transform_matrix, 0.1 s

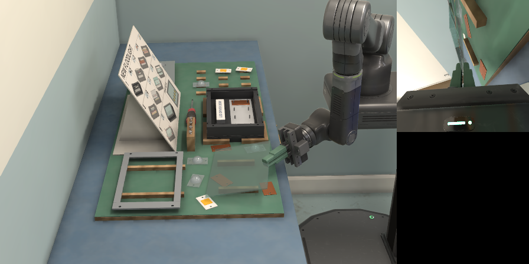R 403 372 64, 78 61 -17, -24 3 -97, 3. Base. Camera 556 1758 932, 2 -87 -49, -100 -1 -3
matrix: 0.586 -0.237 0.775 0.403 -0.793 0.031 0.609 0.372 -0.168 -0.971 -0.169 0.064; gripper: 0.003
base: 0.000 0.000 0.000

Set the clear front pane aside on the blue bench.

matrix: 0.591 -0.201 0.781 0.402 -0.794 0.025 0.607 0.372 -0.142 -0.979 -0.144 0.068; gripper: 0.000
